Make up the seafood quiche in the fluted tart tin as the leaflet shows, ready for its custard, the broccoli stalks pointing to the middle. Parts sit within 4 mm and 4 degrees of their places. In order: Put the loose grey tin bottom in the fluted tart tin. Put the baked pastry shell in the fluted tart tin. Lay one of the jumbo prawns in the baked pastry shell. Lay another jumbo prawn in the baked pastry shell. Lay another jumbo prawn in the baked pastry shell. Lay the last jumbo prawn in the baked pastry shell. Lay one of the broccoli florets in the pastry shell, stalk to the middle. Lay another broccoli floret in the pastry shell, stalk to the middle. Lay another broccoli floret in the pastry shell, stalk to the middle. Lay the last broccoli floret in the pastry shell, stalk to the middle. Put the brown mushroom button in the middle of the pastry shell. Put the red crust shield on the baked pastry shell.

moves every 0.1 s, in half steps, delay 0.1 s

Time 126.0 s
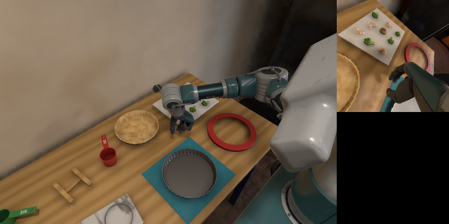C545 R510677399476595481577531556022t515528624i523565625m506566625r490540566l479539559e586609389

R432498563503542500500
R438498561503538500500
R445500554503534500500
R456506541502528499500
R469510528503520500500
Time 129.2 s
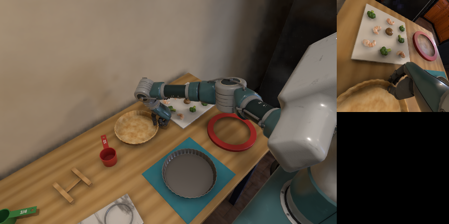C545 R491689418472596493593529521001t515537624i524552626m506553625r490540565l479539559e554615383

R503490498498500507500t503526489i496486494r500500497l501500497
R503478498498500514500r500500497
R504464499496500521500l500500498
R506444495494498525500r500500497l500500498
R508424494493498528500
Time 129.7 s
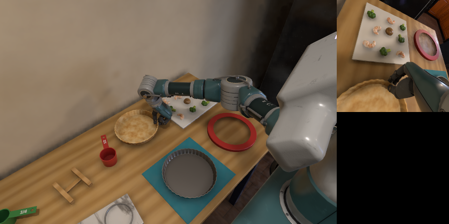C545 R491685418464593492590537521000t515538624i524552626m506553624r491540560l479539555e560614385

R520424480494490525500r499501497l500501498
R543440460495476516500
R561464442496464508500
R568482434498460504500i497488495m499491496r500501499l500501499
R570494430498458501500
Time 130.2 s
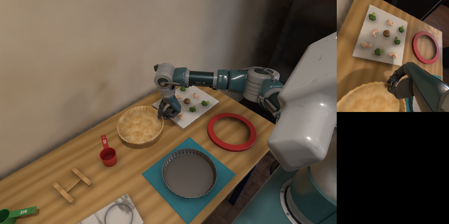C545 R498670411451585481580552531000t514537625i523551625m506553624r490541557l479540552e581609389

R570498430497458500500
R568496431497458500500t505527488r500502499l500501499
R568496431498458501500
R570496430498458501500
R570496430498458501500
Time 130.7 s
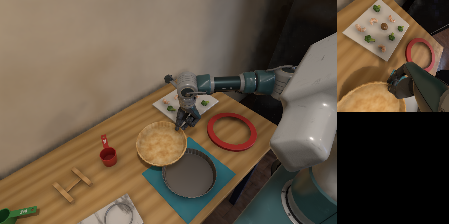C545 R516669394461585465563552557000t514537625i524551626m505553624r490543556l478542551e601606386

R566498435497460500500
R557500442497466500500
R544506455497474500500
R530510467498482501500
R517510480498488501500
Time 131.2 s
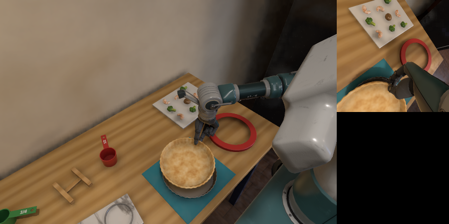C545 R532670379474585455543552574000t514537624i524552626m505554625r490543556l478542551e616602382

R507508490
R502504496
R500502497
R500500497
hold
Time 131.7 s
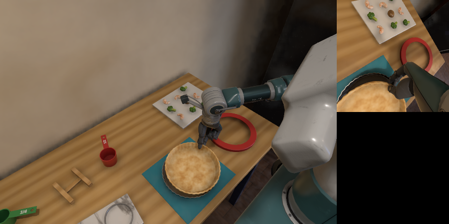C545 R535672376476585453538553576000t514537624i524552626m505554625r490543556l478542551e618602380

hold
R494506505498502501500
R491516512498504501500
R493530510
R496538505502502499500
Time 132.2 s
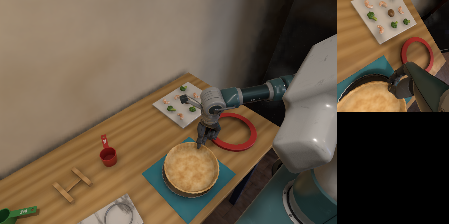C545 R534673377475585453539553575000t514537624i524552626m505554625r490543556l478542551e617603381

R499534498508502494500t506527488i496486494
R498520497516500491500
R499512496520500490500
R500508497520500490500
R500506497517500492500
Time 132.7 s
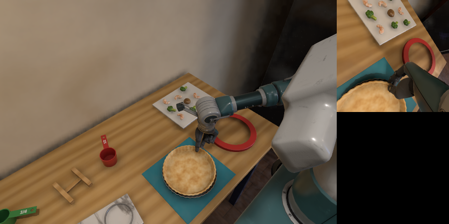C545 R533681379480590461542544579000t514538624i523553626m505554625r490543556l478542551e613607382

R499504498512500493500
R500502497506500495500
R500502497505500496500t504520492i498488495m500492496
R500500497t501507498i500496499m500497499
Rt500499500i500501500m500501500
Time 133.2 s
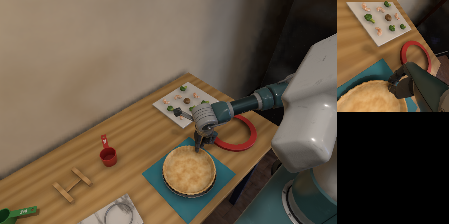C545 R533682379485594470545533583000t514539624i523553626m505554625r490543556l478542551e610609383

Rt500499500i499501500m500501500
Rt500498500i499502500m500502500
Rt500498500i499502500m500502500
Rt500495500i500507500m500506500r500499501l500499501
Rt501494500i501510499m500508500r500499502
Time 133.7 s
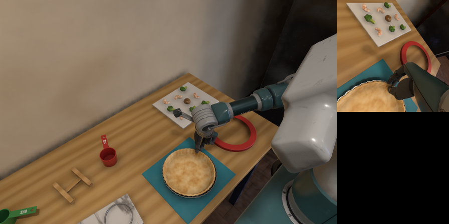C545 R533683379485594471545533583005t514536624i522555626m506556625r490543556l478542551e609610383

R500498497i501507499r500498506l501498505
Rt501498500i501503499m501503500r500499504l501499504
Rr500497504l501499506
Rr500498503
Rr500499503l500499504
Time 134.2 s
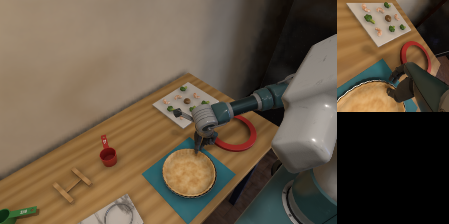C545 R534682379485594471545533583018t515530624i523563625m506564625r490541561l479540556e610609383

Rr500500502l500500502
Rr500500502l500500501
Rr500501501
R499492498r500501501
R499482498
R500466497e505480504
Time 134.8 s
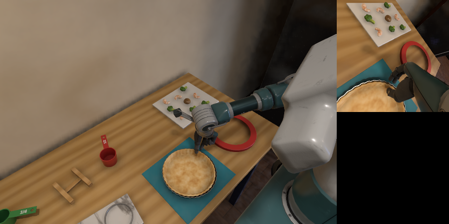C545 R533682379485594471545533583018t515530624i523563625m507564625r490540565l479539560e610609383

R500452497
R499450496
R499462496
R499478498
R499490498
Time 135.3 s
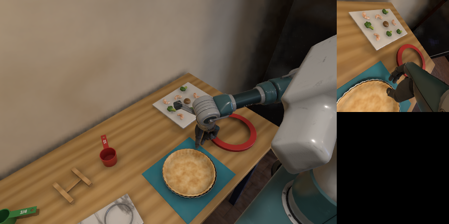C545 R533672379485594471545533583018t515530624i523563625m507564625r490540565l479539560e610605384

hold
hold
B500499500
B499496503
B498489508
B497481514
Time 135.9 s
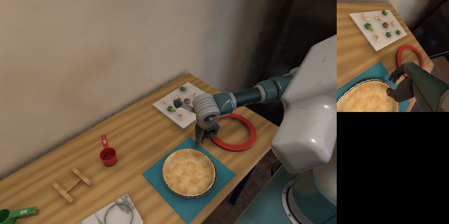C545 R533671379485594471545533583018t515530624i523563625m507564625r490540565l479539560e611605384

B496473519
B495466524
B494460529
B493455533
B493451535
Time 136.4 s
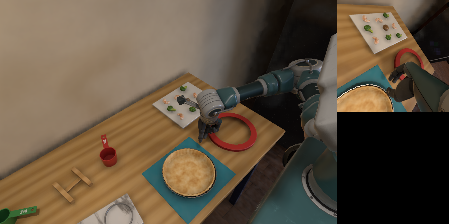C545 R537671385487594470539533586018t515530624i523563625m507564625r490540565l479539560e614605395

B493448537
B493446538
B492446539
B492448538
B493451536
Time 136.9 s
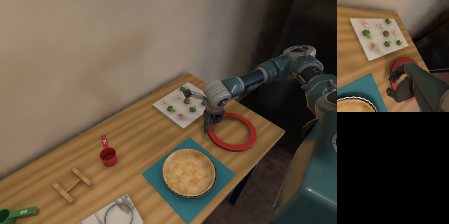C545 R543671397491594468527533590018t515530624i523563625m507564625r490540565l479539560e618605417

R500498496 B494454533
B494458530
B494464526
B495471521
B496478515
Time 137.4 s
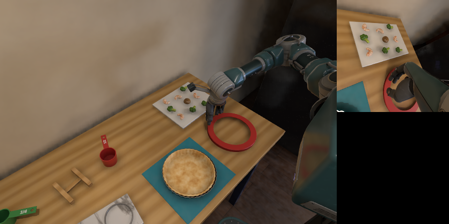C545 R547671408495594467516533593018t515530624i523563625m507564625r490540565l479539560e619605436

B498486510
hold
hold
hold
hold
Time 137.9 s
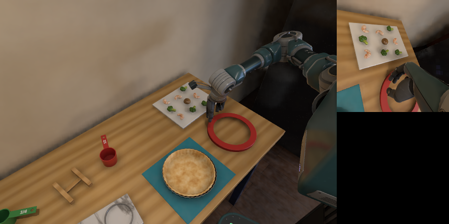C545 R548671411496594467514533593018t515530624i523563625m507564625r490540565l479539560e618605442

hold
hold
hold
hold
E500502
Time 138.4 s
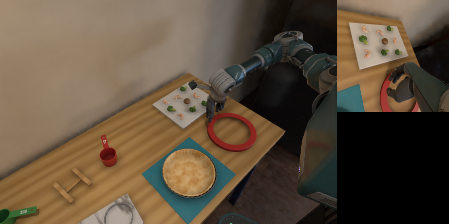C545 R548671411496594467514533593018t515530624i523563625m507564625r490540565l479539560e619605442

E500514
E500532
E500544
E500538
hold
hold
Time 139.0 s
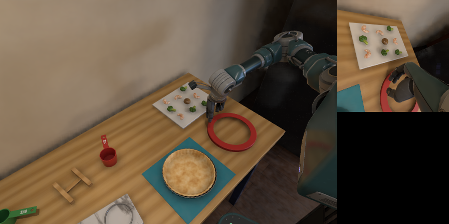C545 R548671411496594467514533593018t515530624i523563625m507564625r490540565l479539560e619605442

hold
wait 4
Rt500497501i500504502m500498499
Rt500486502i499517503m499487489
Rt500471501i498530501m499479471
Rt500466499i494534498m499484461
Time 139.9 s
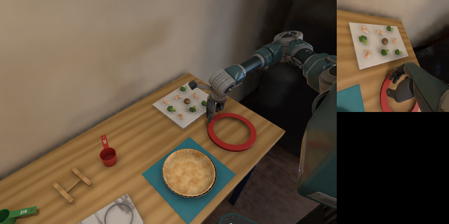C545 R548671411496594467514533593023t515526625i523570627m506559622r490540565l479539560e619605442

Rt500471497i495525496m501494468
Ri494513497m501499482
Rm501499492
Rm500500494
Rt500504501i500499500
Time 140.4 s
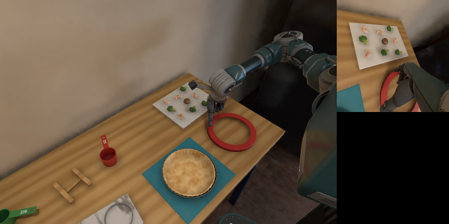C545 R548671411496594467514533593070t515489623i516604624m506543579r490540565l479539560e619605442

R495500506502498499500t500511501i500494501
R489500518504494499500t500516501i500489501
R472502540508486500500t500513500i500491499
R458506561513478500500t500512500i500495499
R445508580515470502500t500513500i500493499
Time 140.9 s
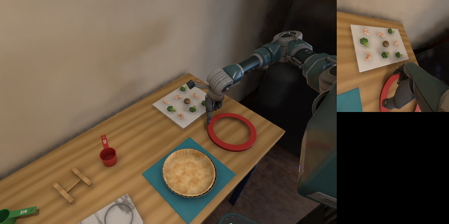C545 R545671415498595470510530595049t515503624i515591626m506543575r490540565l479539560e618605442

R438508590517468501500t500514500i500489500
R435506595520466502500i500489500
R437506595520466504500t500502500i500489500
R437506595521466506500t500501500i500495500
R437508596519466507500t500501500i500495500
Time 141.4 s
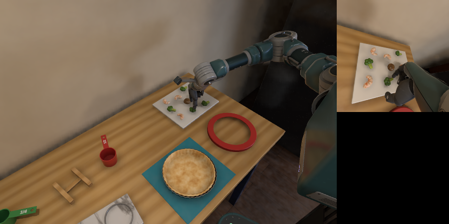C545 R530674439504599484483517597027t515519624i515578626m506543575r490540565l479539560e613605442

R443510588517468507500t500503499i500496499m500500499
R450512576515472508500t500499500i500499500
R462512555512480507500t500503500i500496500
R475514535510486505500t501511498i501489498m500500498r500500498l500500498
R488512516t500501500i500501500m500500501r500500501l501500500
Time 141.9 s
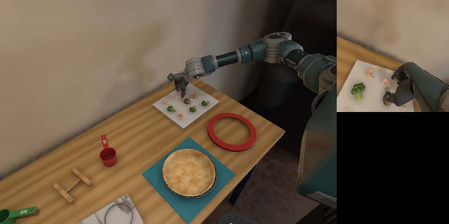C545 R517677460502600497459503591024t515520624i515573625m506543574r490540565l479539560e608606441

R497510505i499504500
Rl500500501
hold
hold
R499508498
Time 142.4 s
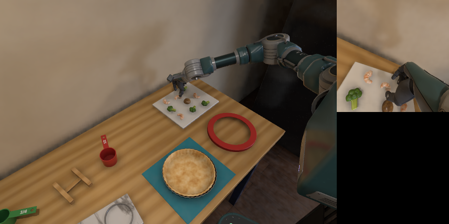C545 R515679463500600500456500590022t515521624i515573625m506543575r490540566l479539560e607607441

R498518499
R496530499
R496534499
R499532498
R501524498
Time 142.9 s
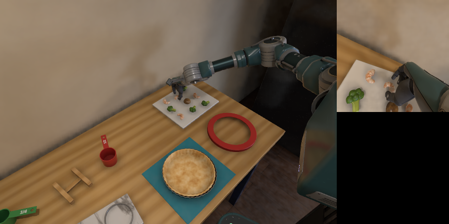C545 R514686463500600500456500590022t515521624i515573625m506543575r490540566l479539560e606609440

R501512498
R501506498500502500500
R501506498500502500500
Ri500501501
hold
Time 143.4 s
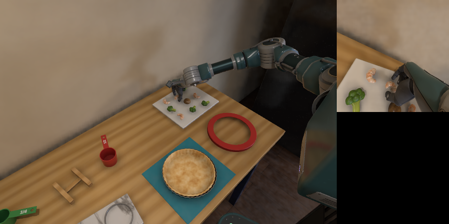C545 R514687463499600500457500590022t515521624i515572625m506543575r490540566l479539560e605611440

hold
R503502495t500505500i500496500
R503500495i500495500
hold
R503500495t500504500i500494500
Ri500494500
Rt500503500i500494500
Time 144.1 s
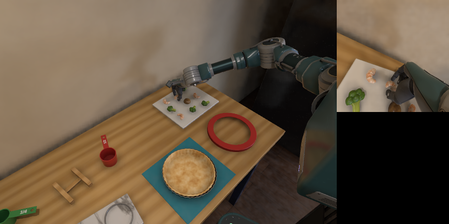C545 R514687463500600500457500590015t515526624i515569626m506543575r490540566l479539560e605611440

Rt500501500
Rt500504499i501494498m500500499r500500499
Rt501509498i502490497m500500497r500500497l500500498
Rt501513497i502487496l501500497
Rm500500497r500500497
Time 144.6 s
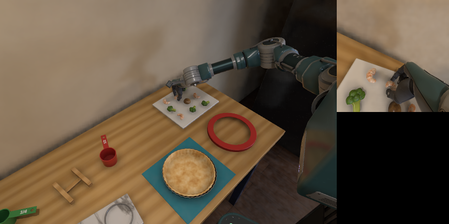C545 R514687463500600500457500590012t515527624i515565625m506543573r490540564l478539558e605611440

R501494498t501513497m500500497r500500497l501501497
R501482498m500500497e501486504
R502462487500502500500m500500497r500500497l500500498
R505444469500506500500m500500497r500500497l500500498
R509446441500512500500
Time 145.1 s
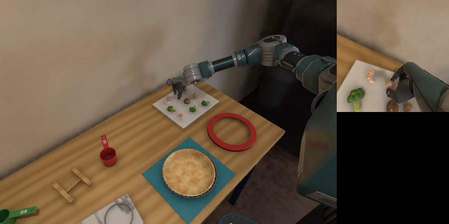C545 R514683461500600500457500590011t515528624i515565625m506543568r491540560l479540555e605608440

R513462412500518500500m500500497r499501497l500501498
R515482391500524500500
R517494384499526498500m500500497l500501498
R519500383501526498500
R519502383501524498500m500501498r500502499l500501499
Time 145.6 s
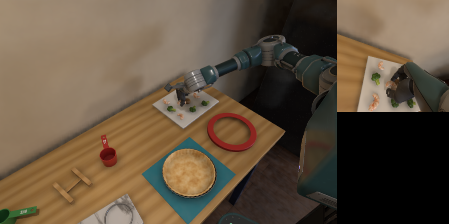C545 R518676439499600500474500597011t515528624i515565625m506544564r490541557l478541552e604608440

R519502383499524498500
R519502383499526498500e441522478
R519502383499526498500e428506476
R517502384500526500500e415486474
R517502384499526498500e409480469
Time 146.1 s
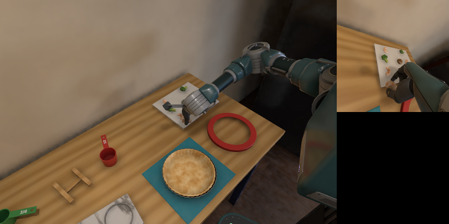C545 R523676410499600500496500600011t515528624i515565625m506544563r490542556l478542551e590613435

R517500384499526498500e406482460
R519500383499526498500e406484451
R519500383499526498500e405482443
R519502385499526498500e405476435
R517500384499526498500e406474424
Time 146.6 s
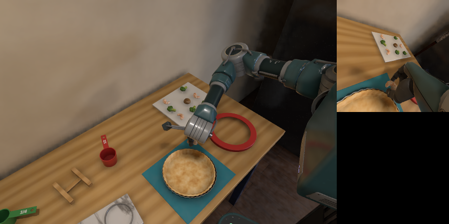C545 R527677382499600500518500598011t515528624i515565625m506544563r490542556l478542551e567609425

R517500384500526500500e410470417
R517500384500526500500e416468409
R516502395499524498500e429470411
R514506410499520498500e444476419
R513510431499516498500e465496442
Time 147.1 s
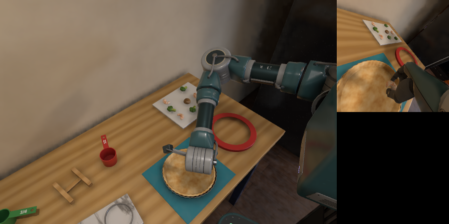C545 R531677354500600500538500593011t515528624i515565625m506544563r490542556l478542551e545602404

R509512453500510500500e482510462
R506512473e492512480
R501510489500502500500
R501506496
hold
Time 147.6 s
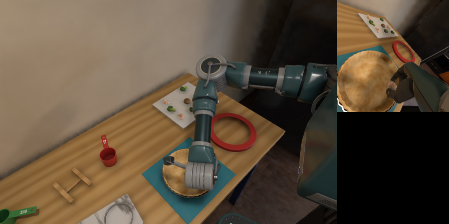C545 R533680346500600501544499590011t515528624i515565625m506544563r490542556l478542551e540603394

R501500498498500501500
hold
hold
R499508496500496500500
R498516492500492500500
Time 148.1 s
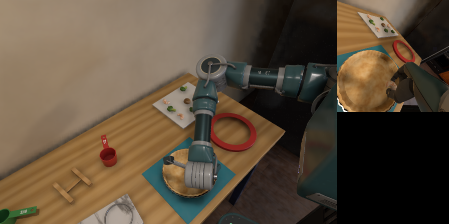C545 R533680346500600500544500590011t515528624i515565625m506544563r490542556l478542551e540603394

R498526492500492500500
R498530494500494500500
R499524496
R501514498t500510497i501491498
Rt500503499i500497499
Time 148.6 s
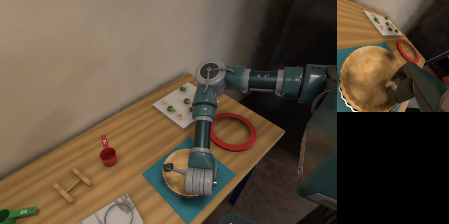C545 R532686345500600500539500592011t515528624i515565625m506544563r490542556l478542551e540606392

Rt500499500i500501500
Rt500498500i500501500
R501500498t500498500i500501500
Rt500498500i500502500
Rt500495500i500505500m500500502r500499501l500499501
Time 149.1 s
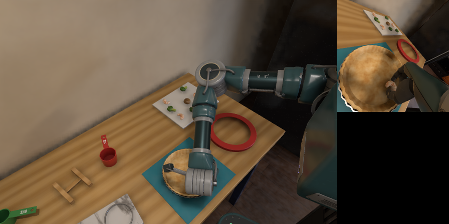C545 R532687345500600500539500592015t515526624i515567625m506544563r490542556l478542551e540606392

Ri500505500m500499506r500497503l500500503
Ri500504500r500498506l500499504
Rm500500506l501497504
Rm500500506r500500503l501498505
Rr500500502
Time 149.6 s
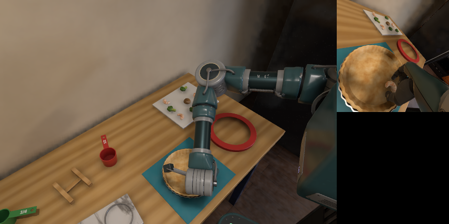C545 R532687345500600500539500592022t515521624i515573625m506544570r490540562l478539556e540606392

Rr500500502
Rm500500501r500500502l500500502
Rm500500501r500500502
Rr500500502
R501488498
R501468498
R495456512
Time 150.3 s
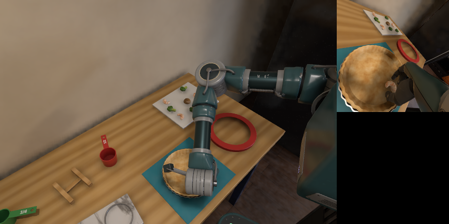C545 R532686345500600500539500592022t515521624i515573625m506543574r490540566l478539560e540606392

R489458539502502499500
R481468568502504499500
R475480591500504500500
R472490607500504500500
R467496612500506500500e538448564
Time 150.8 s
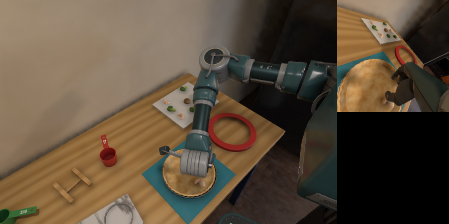C545 R528677357500600500541500591022t515521624i515573625m506543574r490540566l478539560e544598402

R467498612500506500500e534446550
R466498609e538460549
R469498610500504500500
R469498610501506502500
R469498610502506501500e539496540
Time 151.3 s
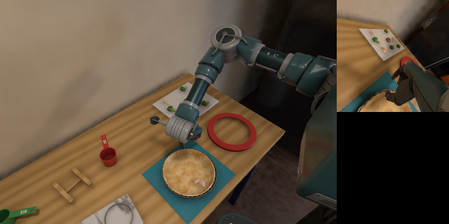C545 R520677386500600499544500590022t515521624i515573625m506543574r490540566l478539560e554588417

R468500608502504499500e536504535
R467498610500504500500
R467498610501504502500
R469498610502506501500
R469498610
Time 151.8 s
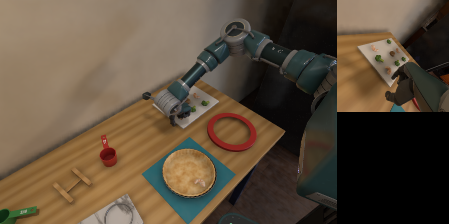C545 R511677415500600499548501587022t515521624i515573625m506543574r490540566l478539560e563587425

R469498610501504502500
R469498610501504502500
R470500601502506501500
R472502588
R478506565502502501500
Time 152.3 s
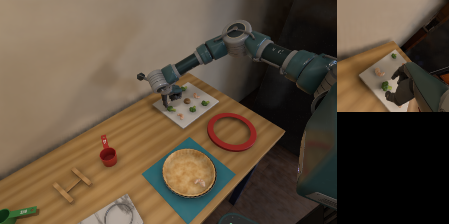C545 R504677443501600499552500585022t515521624i515573625m506543574r490540566l478539560e564590426

R486510544501502502500
R492510521
R498508507
R499504498
hold
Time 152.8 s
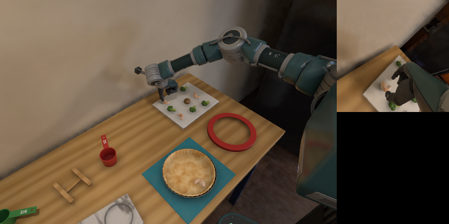C545 R500679454500600499554500584022t515521624i515573625m506543574r490540566l478539560e561594424

hold
hold
R501510496
R501524496t500503500i500497500
R501536496t500505500i500495500
R501536496i500494500
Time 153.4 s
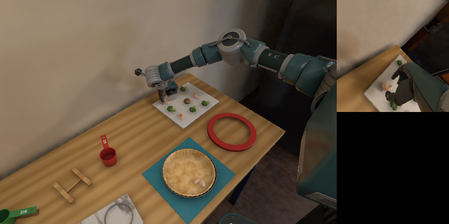C545 R500682454500600500554500584021t515521624i515573625m506543574r490540566l478539560e561596423

R501524498t500504500i500494500
R503512497502500499500t500504500i500494500
Rt500504500i500494500
Rt500502499i500496499
Rt500507498i501492497m500500498r500501498l501500498
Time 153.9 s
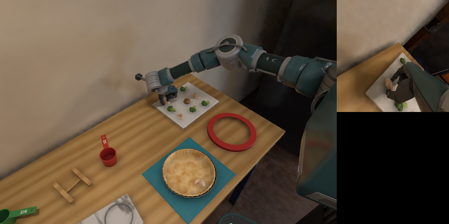C545 R500687454500600500554499584013t515526625i515566626m507543574r490540566l478539560e560600421

Rt501512497i502488496m500500497r500500497l501500497
Rt501513497m500500497r500500497
Rt501513497i502488497m500500497r500500497l501500497
R501500498m500500497r500500497
R501492498m500500497r500500497l500500498
